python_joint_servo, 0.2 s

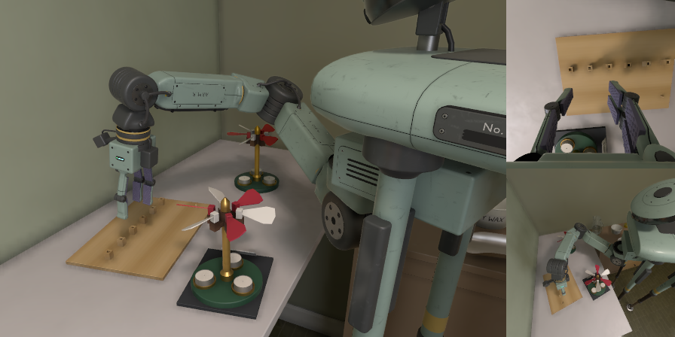R joints 22 112 -72 109 -71 95 60, 594 277 982, 13 6 -99, 52 -85 1, 60. Torso joints 593. Base. Camera -108 551 1362, 70 -60 -39, -65 -76 1
arm.servo_j([0.386, 1.953, -1.257, 1.900, -1.238, 1.661, 1.046])
arm.gripper.move(0.060)
torso.move(0.593)
base.move(0.000, 0.000, 0.000)

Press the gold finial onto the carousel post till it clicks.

arm.servo_j([0.571, 1.979, -1.117, 2.027, -1.229, 1.657, 1.089])
